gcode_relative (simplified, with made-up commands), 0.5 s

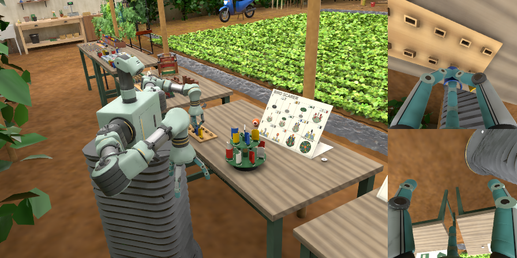R 368 -290 278, 1 0 -100, -1 100 0, 142, tips 0 -82 147, 71 41 147, -71 41 147. L 116 589 70, 0 1 -100, 99 10 0, 0, tips 0 6 145, 5 -3 146, -8 -4 146. Base. Camera 762 -1210 942, -32 85 -42, 95 31 -9

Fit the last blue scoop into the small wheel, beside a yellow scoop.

T2 G91 G1 X-0.3 Y0.5 Z21.3 A0.0 B0.0 C0.0 S16.8
